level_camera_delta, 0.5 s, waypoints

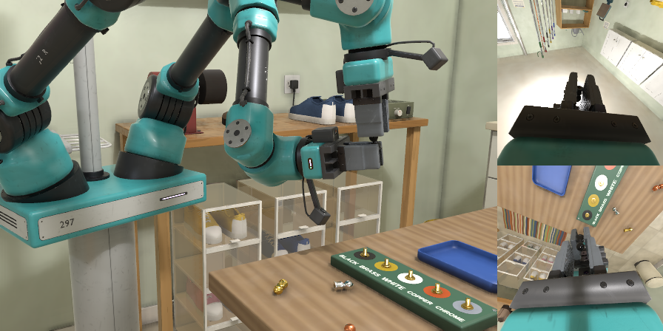R 194 106 753, 13 99 -2, -48 5 -88, 25. L 196 151 753, 87 -14 -48, 48 -4 88, 13. Camera 335, 0 22 98, 100 0 0

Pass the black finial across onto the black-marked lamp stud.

R501510500500500500500 L500500500500500500495
